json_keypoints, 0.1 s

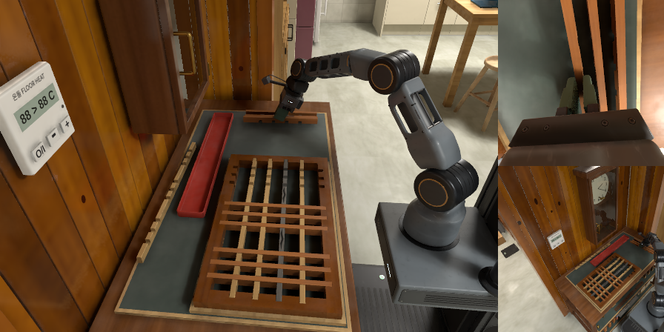R 500 -399 833, 42 1 -91, 1 -100 0, 11. Camera 455 761 1488, 11 -79 -61, -99 -12 -3
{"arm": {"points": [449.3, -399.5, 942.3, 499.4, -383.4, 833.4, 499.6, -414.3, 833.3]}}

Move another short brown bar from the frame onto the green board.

{"arm": {"points": [449.3, -399.6, 929.2, 499.4, -376.9, 820.3, 499.7, -420.8, 820.2]}}
